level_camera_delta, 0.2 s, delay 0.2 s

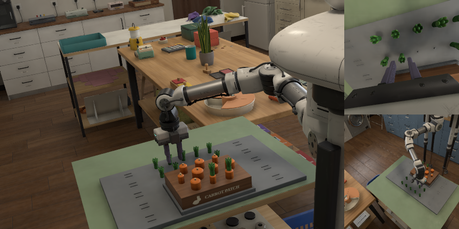R -77 702 1247, 0 100 1, 94 0 34, 32. Base. Camera 784, -5 39 92, 99 12 0

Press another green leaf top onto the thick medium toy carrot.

R500532500 B500500500
